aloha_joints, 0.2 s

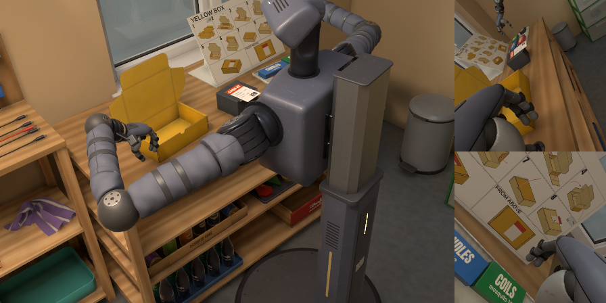R joints 49 75 -41 66 72 -56 -11, 552 -670 120, -2 -21 -98, 100 -10 0, 69, tips 15 5 124, 24 89 126, 6 89 125, -10 40 66, -21 39 60. L joints 55 71 -54 109 118 -68 -57, 443 242 143, 2 -16 -99, -9 98 -17, 30, tips 14 -24 125, 24 -69 125, 7 -69 126, -10 -40 66, -21 -40 60. Torso joints 601. Base. Camera -571 940 1064, 55 -57 -62, -75 -66 -6
[0.966, 1.245, -0.938, 1.900, 2.067, -1.178, -0.991, 0.31, 0.014, -0.024, 0.125, 0.024, -0.069, 0.125, 0.007, -0.069, 0.126, -0.010, -0.040, 0.066, -0.021, -0.040, 0.060, 0.864, 1.308, -0.715, 1.146, 1.254, -0.978, -0.191, 0.72, 0.015, 0.005, 0.124, 0.024, 0.089, 0.126, 0.006, 0.089, 0.125, -0.010, 0.040, 0.066, -0.021, 0.039, 0.060, 0.601, 0.000, 0.000, 0.000]

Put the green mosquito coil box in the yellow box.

[0.965, 1.246, -0.938, 1.900, 2.068, -1.178, -0.993, 0.31, 0.015, -0.024, 0.125, 0.024, -0.069, 0.125, 0.007, -0.069, 0.126, -0.010, -0.040, 0.066, -0.022, -0.040, 0.059, 0.945, 1.277, -0.766, 1.031, 1.225, -0.980, -0.184, 0.72, 0.015, 0.006, 0.124, 0.024, 0.089, 0.126, 0.006, 0.089, 0.125, -0.010, 0.040, 0.065, -0.021, 0.039, 0.060, 0.601, 0.000, 0.000, 0.000]
